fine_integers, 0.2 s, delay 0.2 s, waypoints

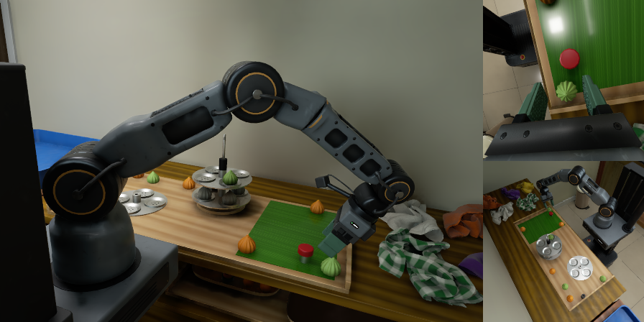R 331 -404 90, 2 50 -86, 100 -4 -1, 57. Base. Camera -344 -404 466, 91 30 -30, 33 -94 7
33070,-40351,8994,-19691,-18844,-5231,5724,0,0,0

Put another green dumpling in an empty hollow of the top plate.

32945,-40639,7955,-19704,-18889,-5186,5724,7,0,-10
